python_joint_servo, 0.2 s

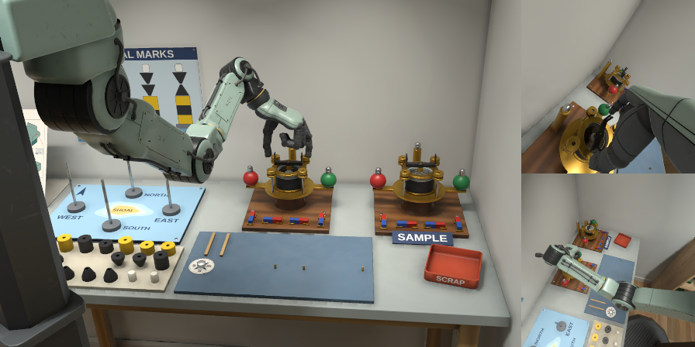R joints -22 45 66 -37 -101 70, 758 148 175, 0 0 -100, 52 -85 0, 62, tips 20 1 148, 20 111 150, 8 52 90, -13 49 79. Torso joints 666. Base. Camera -397 -781 878, 66 59 -46, 64 -76 -6
arm.servo_j([-0.386, 0.779, 1.156, -0.653, -1.767, 1.220])
arm.gripper.move(0.062)
arm.move_thumb(0.020, 0.001, 0.148)
arm.move_index(0.020, 0.111, 0.150)
arm.move_middle(0.008, 0.052, 0.090)
arm.move_ring(-0.013, 0.049, 0.079)
torso.move(0.666)
base.move(0.000, 0.000, 0.000)

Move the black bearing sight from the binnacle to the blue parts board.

arm.servo_j([-0.387, 0.772, 1.144, -0.651, -1.749, 1.234])
arm.move_index(0.020, 0.112, 0.150)
arm.move_ring(-0.013, 0.049, 0.080)
